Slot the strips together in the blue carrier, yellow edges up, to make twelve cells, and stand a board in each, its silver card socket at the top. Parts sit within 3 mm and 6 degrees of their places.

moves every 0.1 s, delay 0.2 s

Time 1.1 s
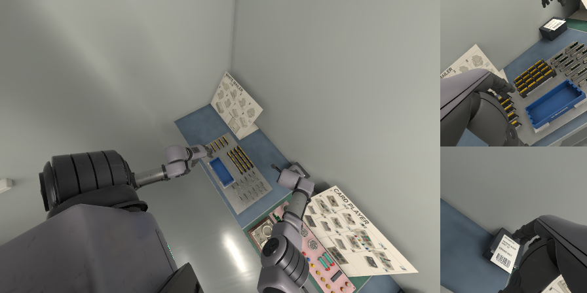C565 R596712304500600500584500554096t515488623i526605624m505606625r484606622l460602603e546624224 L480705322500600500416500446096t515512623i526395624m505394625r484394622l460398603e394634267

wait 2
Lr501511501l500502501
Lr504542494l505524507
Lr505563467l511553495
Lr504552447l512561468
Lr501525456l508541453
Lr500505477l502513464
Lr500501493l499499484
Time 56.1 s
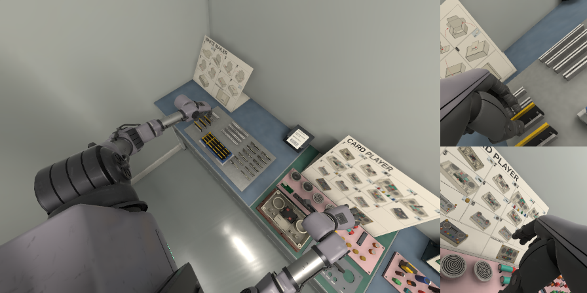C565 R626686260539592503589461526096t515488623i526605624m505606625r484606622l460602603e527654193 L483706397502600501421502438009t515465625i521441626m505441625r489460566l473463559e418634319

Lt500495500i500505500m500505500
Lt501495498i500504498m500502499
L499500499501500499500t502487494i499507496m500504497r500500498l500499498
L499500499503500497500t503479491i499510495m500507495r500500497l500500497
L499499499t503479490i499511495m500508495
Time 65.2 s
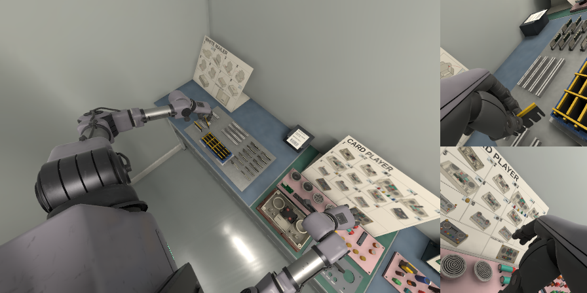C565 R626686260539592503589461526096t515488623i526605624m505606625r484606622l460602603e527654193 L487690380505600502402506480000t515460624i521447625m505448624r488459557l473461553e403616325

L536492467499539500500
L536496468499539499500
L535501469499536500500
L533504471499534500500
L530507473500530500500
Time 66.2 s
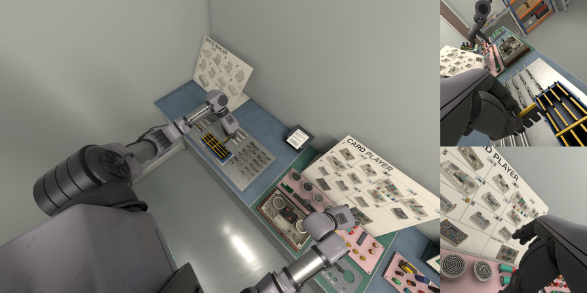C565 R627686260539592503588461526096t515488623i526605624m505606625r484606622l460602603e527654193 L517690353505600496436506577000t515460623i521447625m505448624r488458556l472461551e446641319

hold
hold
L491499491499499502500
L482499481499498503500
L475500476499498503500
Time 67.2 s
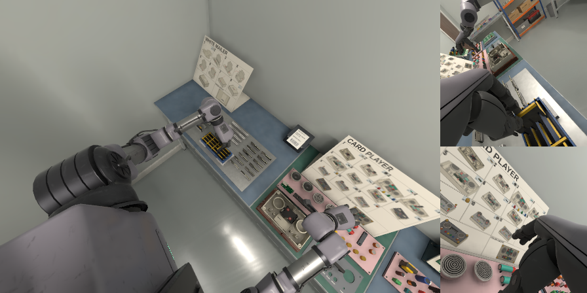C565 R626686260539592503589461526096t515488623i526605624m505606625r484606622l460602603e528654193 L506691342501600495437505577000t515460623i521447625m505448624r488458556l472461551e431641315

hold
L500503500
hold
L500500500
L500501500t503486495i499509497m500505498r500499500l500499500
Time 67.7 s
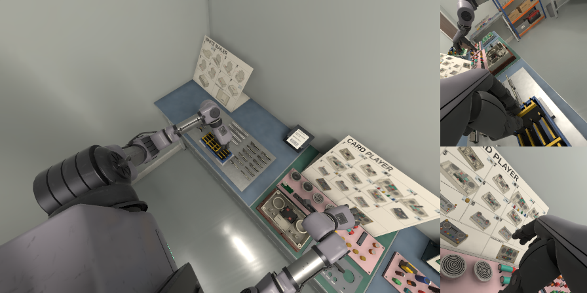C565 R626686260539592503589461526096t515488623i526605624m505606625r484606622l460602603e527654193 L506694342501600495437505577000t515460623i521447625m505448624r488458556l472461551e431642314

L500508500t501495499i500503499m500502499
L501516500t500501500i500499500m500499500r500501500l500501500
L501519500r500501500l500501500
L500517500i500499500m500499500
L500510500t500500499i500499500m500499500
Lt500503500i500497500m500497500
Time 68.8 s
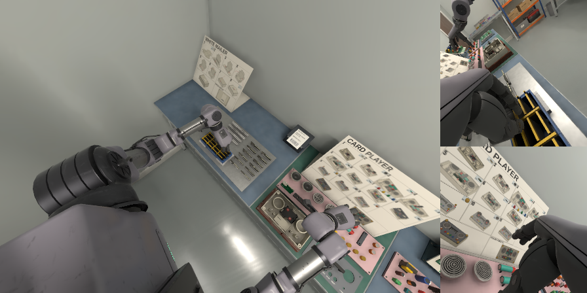C565 R627686260539592503589461526096t515488623i526605624m505606625r484606622l460602603e527654193 L506700342502600495435505576008t515465623i521442625m505443624r488458556l472461551e432643313

L473493531501467501500r500501506l500501505
L469495536501462500500r500501505l500501503
L466496539501460500500m500499500l500500502
L465496540501459500500r500500502
L464498542501458501500r500500501l500500501
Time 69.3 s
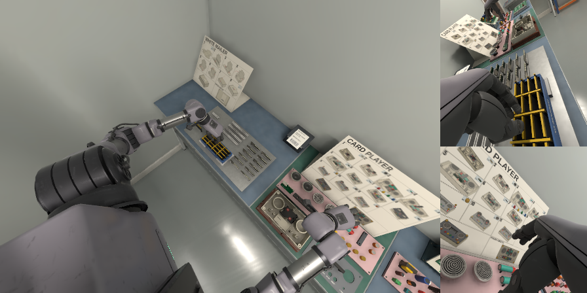C565 R626686260539592503589461526096t515488623i526605624m505606625r484606622l460602603e528654193 L493697357502600497406503533010t515466624i522440625m505441625r489460564l473462558e408626320

L465501540501459501500
L467503538501460501500r500500501
L472505533502465500500
L476508528502470500500
L483512520501478500500
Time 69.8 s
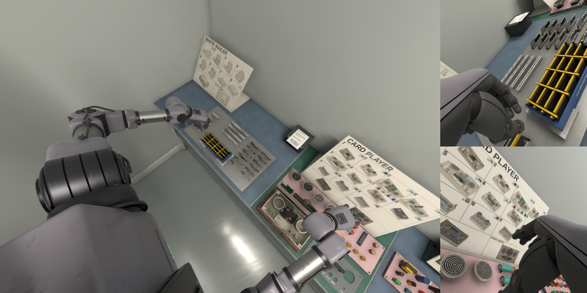C565 R626686260539592503589461526096t515488623i526605624m505606625r484606622l460602603e528654193 L476697377501600499407501463010t515466624i522440625m505440625r489460566l473462559e396613322

L488516513501486501500
L494518506501493501500
L498518502
L500512500
L500505500
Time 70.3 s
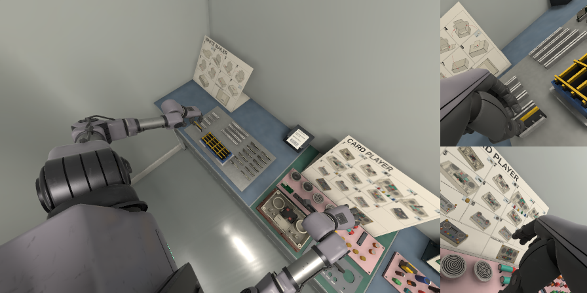C565 R627686260539592503589461526096t515488623i526605624m505606625r484606622l460602603e527654193 L469704385501600501421501438010t515466624i522440625m505440625r489460566l473462559e399622316

hold
hold
L500500501t500498500i500502500m500501500
Lt500495500i500505500m500504500
L499500501t500495500
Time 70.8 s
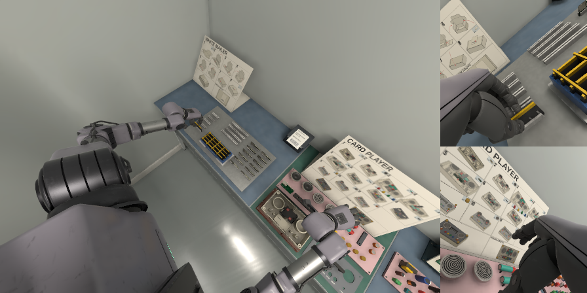C565 R626686260539592503589461526096t515488623i526605624m505606625r484606622l460602603e527654193 L469706385501600501422501438010t515465624i522441625m505440625r489460566l473462559e400624315

Lt500495500i499505500m500504500
Lt500495500i499505500m500504500
L500500500500500499500t500500499i500501500m500504501
L500500500502500498500t500500499m500505500
L499500499503500497500t501490497i500506498m500502498r500500499
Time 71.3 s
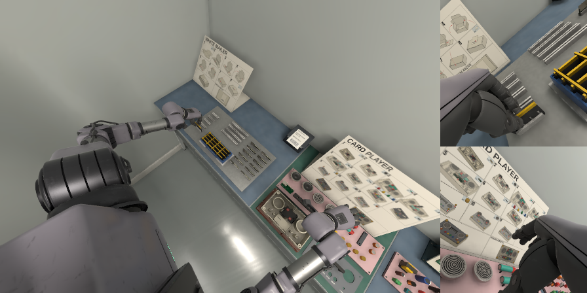C565 R627686260539592503589461526096t515488623i526605624m505606625r484606622l460602603e528654193 L469706385502600501422502438000t515461625i521445626m505446626r489460566l473462559e400623315

Lt502480493i499510496m500504496r500500497l500500498
L499498500t503475490i499512495m500507495
L500492501t503477491i499513495m500509495r500500497l500500497
L502485499500502500500t503479491r500500497
L510475493500509500500l500500498
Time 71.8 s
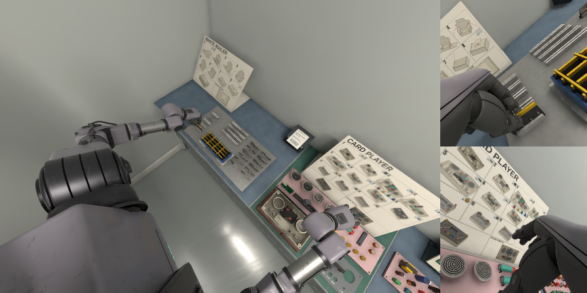C565 R627686260539592503589461526096t515488623i526605624m505606625r484606622l460602603e528654193 L469705385504600504422506438000t515459624i521446626m505446625r489460563l473462557e398622315

L520469486500517500500i499514494r500500497l500500498
L531465478500525500500
L539468472500531500500r500499497l500500498
L545475467500536500500
L551481464499540500500r500499498l500499498
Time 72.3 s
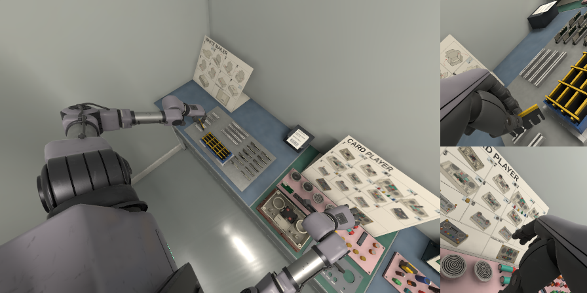C565 R626686260539592503589461526096t515488623i526605624m505606625r484606622l460602603e528654193 L480690377505600503406506467000t515459624i521446626m505446625r489460559l473462554e396607326

L553490461499542499500
L554497460499542499500r500499498l500499498
L553503461499542499500
L552506463500541500500
L546509468500537500500r500499499l500499499
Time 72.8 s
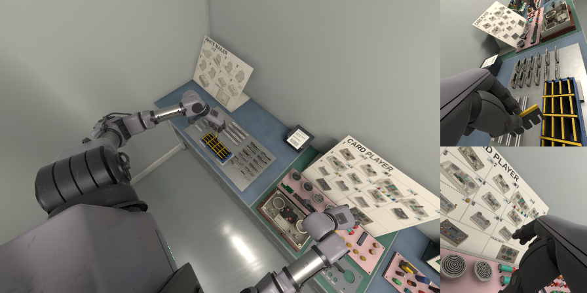C565 R626686260539592503589461526096t515488623i526605624m505606625r484606622l460602603e527654193 L506686358506600499407506536000t515459624i521446626m505446625r488458556l473461552e418631322

L539510472500532500500
L529509479500524500500
L520507485500517501500
L510504492500509501500
hold
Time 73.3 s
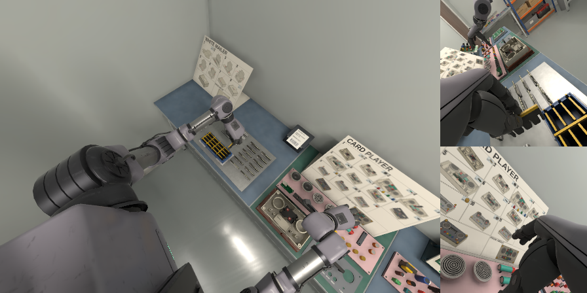C565 R627686260539592503588461526096t515488623i526605624m505606625r484606622l460602603e527654193 L524690345505600497437506577000t515459624i521446626m505446625r488457555l472460551e450644313

hold
hold
L492499491496495503500
L483499483493491505500
L476500477494493505500
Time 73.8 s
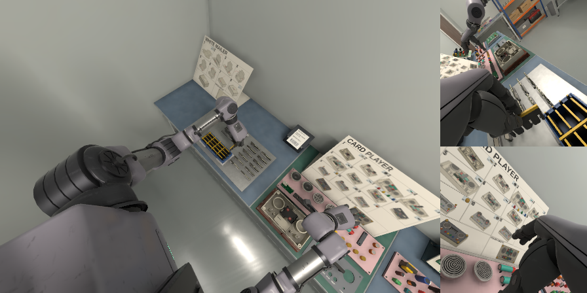C565 R627686260539592503589461526096t515488623i526605624m505606625r484606622l460602603e528654193 L524690344503600495437506578000t515458624i521446626m505446625r488457555l472460551e451645312

L476501478
L483502484
L489505491
L495508496
L499510498
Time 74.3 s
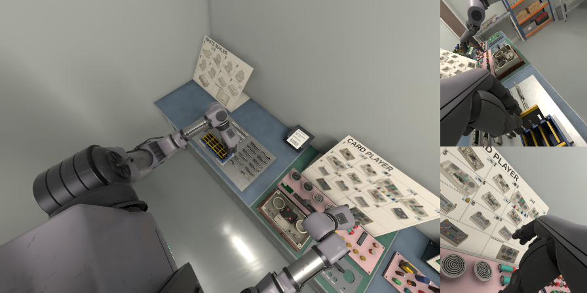C565 R626686260539592503589461526096t515488623i526605624m505606625r484606622l460602603e528654193 L514691334499600490432507573000t515459624i521446626m505446625r488457555l472460551e437646310

L500507499
hold
hold
hold
hold
L501508501t502490497i499507498m500505498
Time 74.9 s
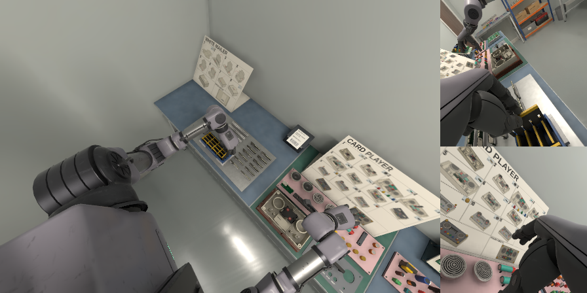C565 R626686260539592503589461526096t515488623i526605624m505606625r484606622l460602603e527654193 L513694334500599490432507573000t515459624i521446626m505446625r488457555l472460551e437646308

L501516501t501500500i500501500m500501500
L501520500500499500500t500501500i500499500m500499500
L501517500
L500510500t500500499i500499499m500499499
Li500499500m500499500
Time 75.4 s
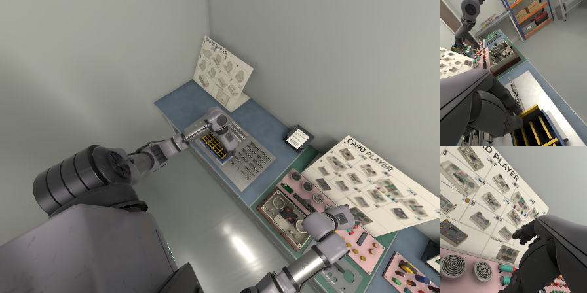C565 R627686260539592503589461526096t515488623i526605624m505606625r484606622l460602603e527654193 L514700334499599489432507573001t515461625i521445626m505445625r488457555l472460551e440648306

L500499500t500505500i501495500m500495500r500500501
L501495501500499500500t500506500i501494500m500494500r500502505l500501504
L503493510498492500500t500506500i500497499m500496500r500503506
L505492520496484501500t500502500m500499500r500503507l500501505
L507493532494475502500i500501500m500502500r500501506l500501505
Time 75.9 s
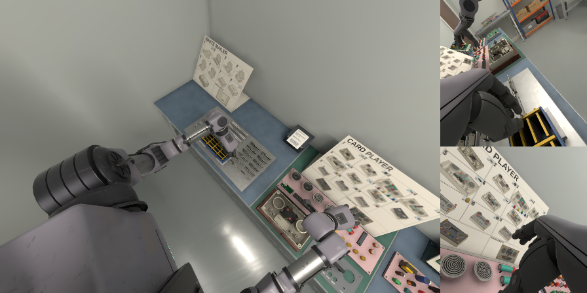C565 R627686260539592503589461526096t515488623i526605624m505606625r484606622l460602603e528654193 L514700334500599490431507572010t515465624i522440626m505439625r488458558l473461553e439647307

L509494539493469501500
L509496546493464502500m500501500l500501503
L509497552492460502500r500500501
L510498555492459502500l500500501
L510499555492459502500r500500501
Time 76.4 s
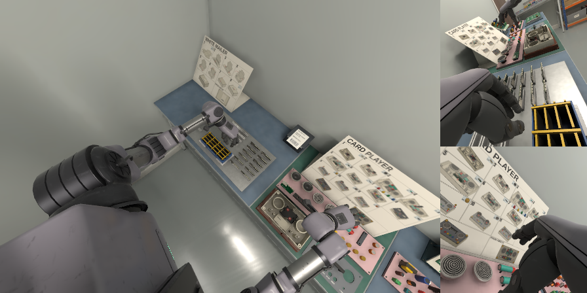C565 R626686260539592503589461526096t515488623i526605624m505606625r484606622l460602603e527654193 L518697353504598479404510527011t515466624i522440626m505441625r489460565l473463559e438641316

L509499554492460502500
L508499552492461502500
L507500547493464502500
L507501540494468502500
L505501529496476502500
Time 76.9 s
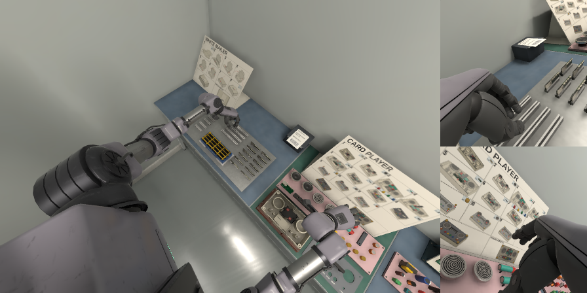C565 R626686260539592503589461526096t515488623i526605624m505606625r484606622l460602603e527654193 L523697380519594471410505457011t515466624i522440626m505441625r489460566l473462560e445638321

L504501521497482501500
L502501511499490501500
hold
L500500500
hold
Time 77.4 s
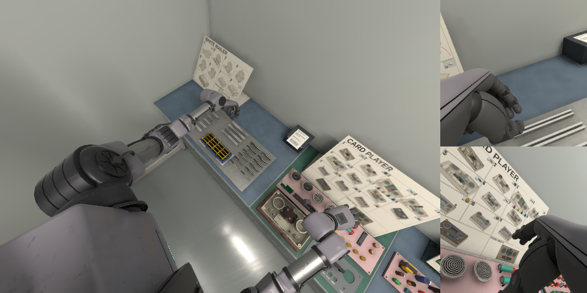C565 R626686260539592503589461526096t515488623i526605624m505606625r484606622l460602603e527654193 L525697392526592472429499430011t515466624i522440626m505441625r489460566l473462560e450638322

Lt508501501m500509497r500506499l501504500
Lm500515492
Lm500515492r500505500l501504501
Lt502500500m500514491r500503501l501503502
Lm500513490
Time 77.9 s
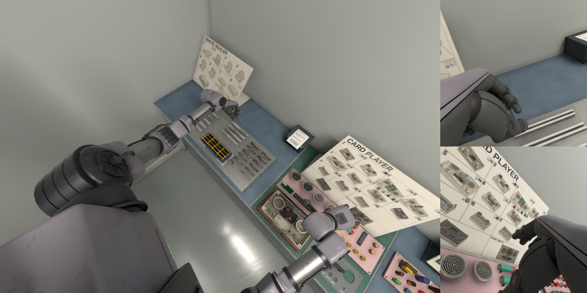C565 R626686260539592503589461526096t515488623i526605624m505606625r484606622l460602603e527654193 L525697392526593473429500430005t522467625i522440626m505454619r489466566l474466560e450638322

Lm500512489r500501501
Lm500509490l500500501
Lm500506492
Lm500503493
Lm500502494
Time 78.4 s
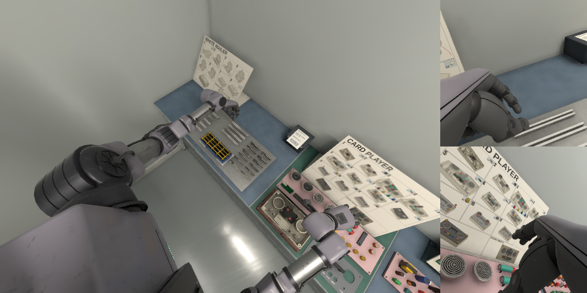C565 R627686260539592503589461526096t515488623i526605624m505606625r484606622l460602603e528654193 L525697392526593473429500430000t523467625i522440626m505470604r489467567l474468562e450638322

Lm500501495
Lm500500495
Lm500500495
Lm500500495 B500499500
Lm500500495 B500491499
Lm500499495 B499477497
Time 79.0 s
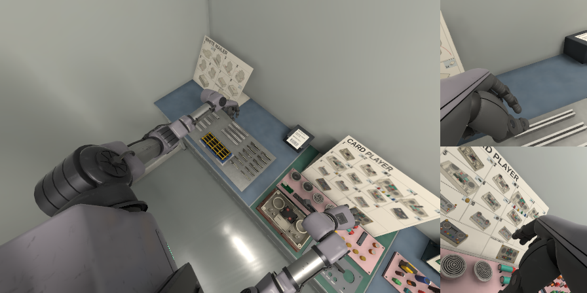C565 R626686260539592503589461526096t515488623i526605624m505606625r484606622l460602603e528654193 L525697392526593473429500430000t523467625i522440626m505472593r489467567l474468562e450638322

Lm500499495 B499461494
Lm500499495 B498450492
Lm500499495 B498443491
Lm500499495 B498443492
Lm500499495 B499450493
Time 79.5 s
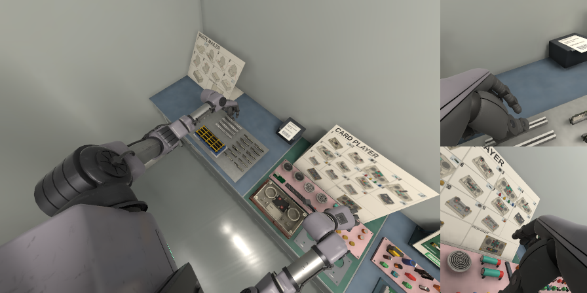C564 R624681253539592502589461525096t515488623i526605624m505606625r484606622l460602603e525648187 L525691386526593473428500431000t523467625i522440626m505470585r489467567l474468562e449632317

Lm500498496 B499465495
Lm500498496 B499482497
Lm500498496
Lm500498496
Lm500498496
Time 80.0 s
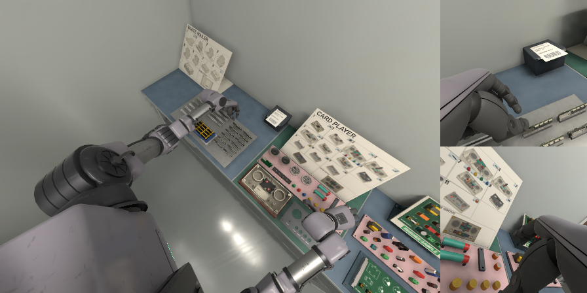C565 R623684257539592503588461526096t515488623i526605624m505606625r484606622l460602603e524652190 L522695389526593473429500430000t523467625i522440626m505468578r489467567l474468562e447636319

Lm500498496
Lm500498497
hold
hold
L500509500
L501517499
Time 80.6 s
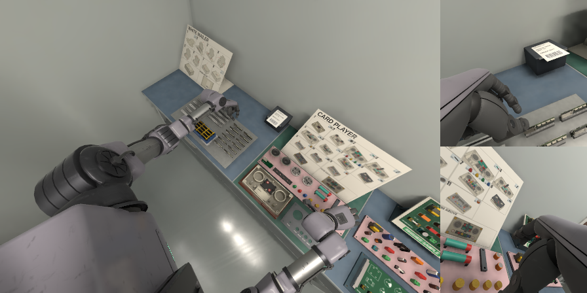C565 R623684258539592503588461526096t515488623i526605624m505606625r484606622l460602603e525652190 L521695389526593473429500430000t523467625i522440626m505465573r489467567l474468562e447636319

L501523498
L501523499
L500523500
L500519501
L500514500501500500500
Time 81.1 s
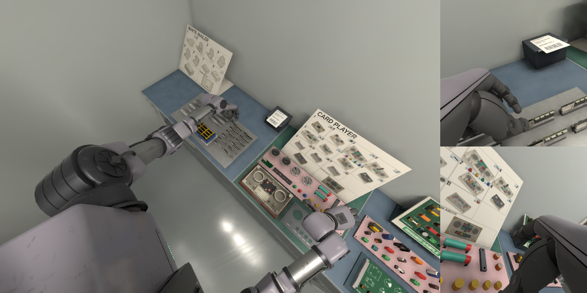C565 R623684258539592503588461526096t515488623i526605624m505606625r484606622l460602603e525652190 L522704389526593473429500430000t523467625i522440626m505464573r489467567l474468562e453636318

L500509500
hold
hold
hold
hold
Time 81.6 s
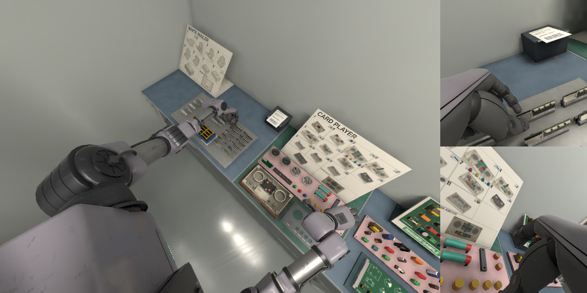C565 R623684258539592503588461526096t515488623i526605624m505606625r484606622l460602603e525652190 L522710389526593474429500430000t523467625i522440626m505464573r489467567l474468562e456635319

Lt500495500i499508499
hold
hold
Lt500497500i500503499
Lt500496499i500503498
Lt500494498
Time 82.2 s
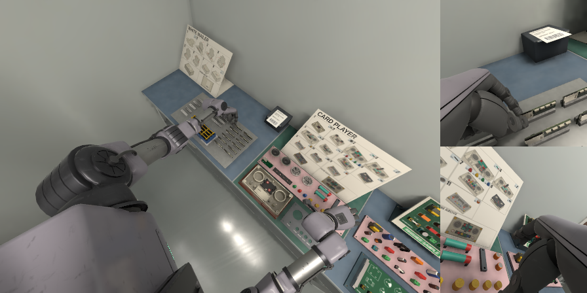C565 R623684258539592503588461526096t515488623i526605624m505606625r484606622l460602603e525652190 L522709389526593474429500430000t523464625i521446625m505464573r489467567l474468562e456635319

Lt499493498i500503498
Lt499492497i500505497
Li499507497
Li499509497
hold
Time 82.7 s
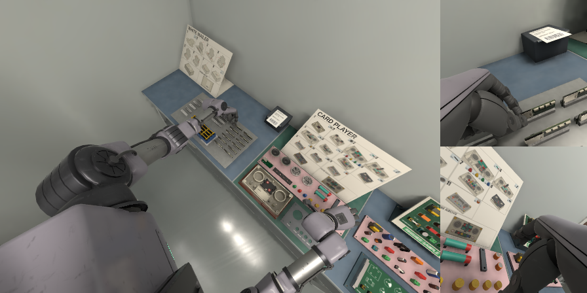C565 R623684258539592503588461526096t515488623i526605624m505606625r484606622l460602603e525652190 L522710389526593474429500430000t522461625i521446624m505464573r489467567l474468562e456635319

hold
L500493500
L498486500
L490478501504501504500
L482473500509501509500
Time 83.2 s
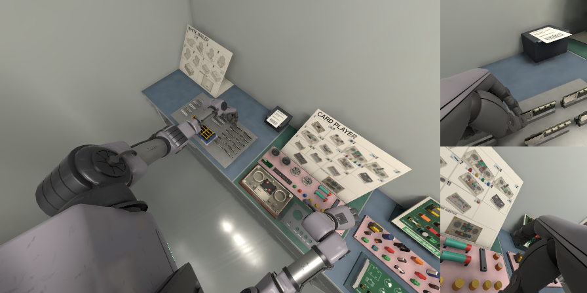C565 R623684258539592503588461526096t515488623i526605624m505606625r484606622l460602603e525652190 L522708389526593474429500430000t522462625i521447624m505464573r489467567l474468562e453636318

L473468499515501513500
L467467498518501516500
L461468497522502520500
L458470497525502523500
L456474497527502525500
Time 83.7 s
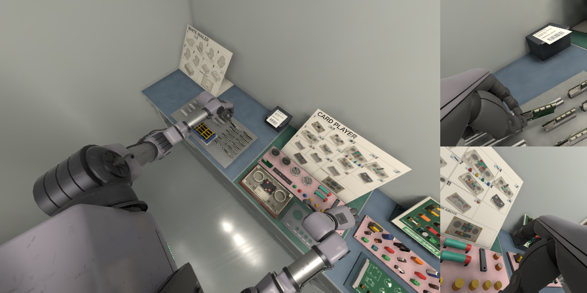C565 R623684258539592503588462526096t515488623i526605624m505606625r484606622l460602603e525652190 L509693389506600495428501431000t522462625i521447624m505464573r489467567l474468563e434640312

L455478498527502526500
L456484498528502526500
L456488498528502526500
L460493497527502525500
L462496499526502524500
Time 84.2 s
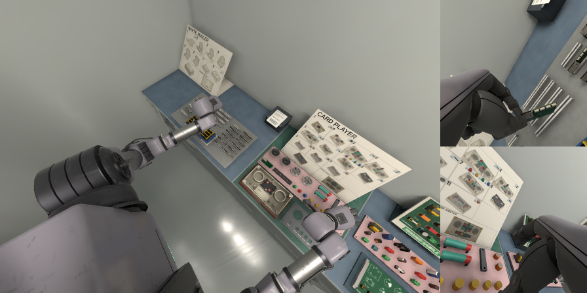C565 R623684258539592503588461526096t515488623i526605624m505606625r484606622l460602603e525652190 L485680390465584541425501434000t522462625i521447624m505464573r489467567l474468563e420643301

L468500499522501521500
L472503499519501518500
L480504500514501513500
L486504500510501509500
L493502500505500505500
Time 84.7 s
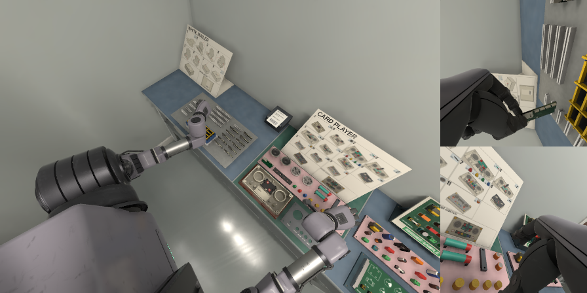C565 R623684258539592503588461526096t515488623i526605624m505606625r484606622l460602603e525652190 L467677390443545569423499436000t522462625i521447624m505464573r489467567l474468563e413644293

hold
hold
hold
hold
hold
L499500501
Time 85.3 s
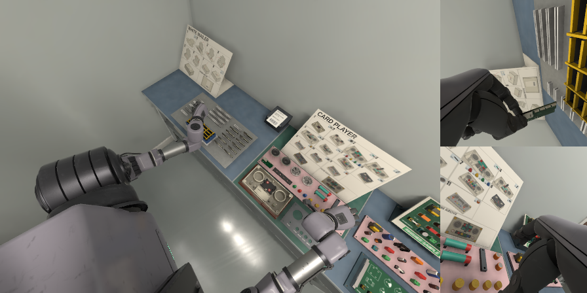C565 R623684258539592503588461526096t515488623i526605624m505606625r484606622l460602603e525652190 L465678390440537571423498436000t522462625i521447624m505464573r489467567l474468563e412644292

hold
hold
hold
L500504499502500497500
L500508498504499495500
L500517498503499496500
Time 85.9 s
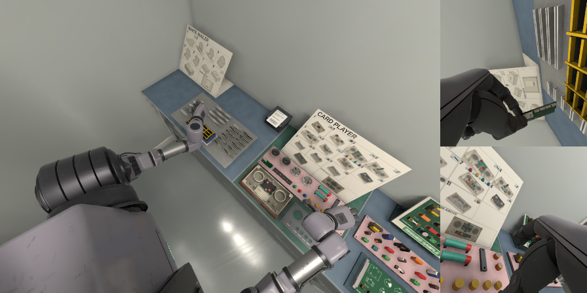C565 R623684258539592503588461526096t515488623i526605624m505606625r484606622l460602603e525652190 L464678390441537572423500436000t522462625i521447624m505464573r489467567l474468563e412644292

L502524499
L501529501
L500531501
L500528500
L501521499
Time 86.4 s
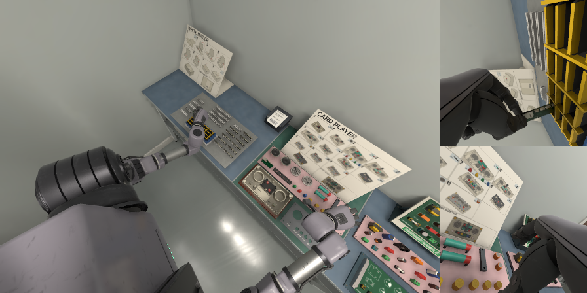C565 R623684258539592503588461526096t515488623i526605624m505606625r484606622l460602603e525652190 L464691390441537572424505435000t522462625i521447624m505464573r489467567l474468563e417647289

L500513500
L499507501
L500503501
L500502500
L500502499
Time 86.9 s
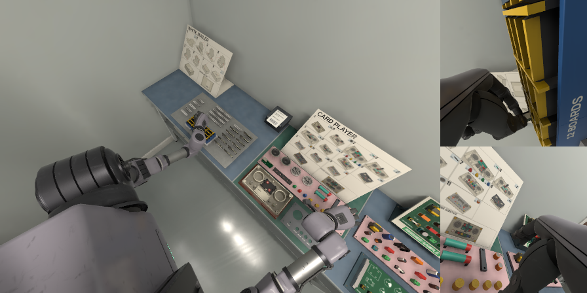C565 R623684258539592503588461526096t515488623i526605624m505606625r484606622l460602603e525652190 L465697390441537572424505436000t522462625i521447624m505464573r489467567l474468563e420648289

L500503500
L501502501499500502500
L501502501497500503500t501499501i500501500
Lt503499501i500502500
Lt504498500i500503499
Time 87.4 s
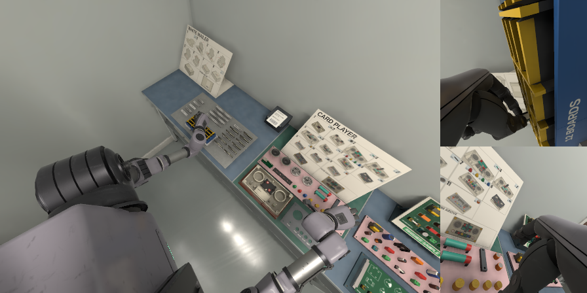C565 R623684258539592503588461526096t515488623i526605624m505606625r484606622l460602603e525652190 L465698390441537572423502436000t521463625i521447624m505464573r489467567l474468563e421648289

Lt504495499i500504498
Lt503493498i500505498
Lt501498499i501495500
L500501499t499501499i501492501
Lt497504499
